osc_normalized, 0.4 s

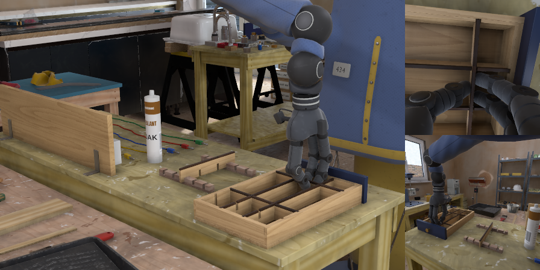R 604 171 45, -8 0 -100, -100 0 8, 0, tips 0 -12 176, 15 11 178, -15 10 178. Camera 1707 989 550, -66 -70 -28, -72 69 -2

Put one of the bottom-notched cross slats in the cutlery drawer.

[-0.001, 0.000, -0.018, 0.000, 0.000, 0.000, 0.96, 0.000, -0.147, 0.067, 0.000, 0.121, 0.047, 0.000, 0.120, 0.048]
